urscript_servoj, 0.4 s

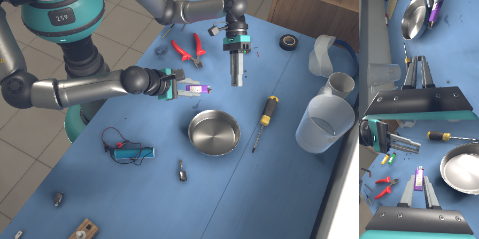R joints 68 -6 -87 81 -96 43 13, 298 316 82, -14 75 -64, 88 -21 -44, 23. L joints -16 23 61 113 72 -88 75, 302 449 67, 76 -19 -62, -64 -37 -67, 10. Torso joints 147. Camera 844 114 885, -49 14 -86, 28 96 -1
servoj([1.1929, -0.1011, -1.5271, 1.4168, -1.6716, 0.7564, 0.2327]) # right
rq_move(183) # right
servoj([-0.2827, 0.4066, 1.0585, 1.9717, 1.2539, -1.5318, 1.3110]) # left
rq_move(225) # left
set_torso([0.147])

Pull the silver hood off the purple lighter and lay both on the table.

servoj([1.1892, 0.0144, -1.6145, 1.6444, -2.0000, 0.6739, 0.4167]) # right
rq_move(254) # right
servoj([-0.2400, 0.4496, 1.0450, 1.9142, 1.2019, -1.5842, 1.5984]) # left
rq_move(254) # left
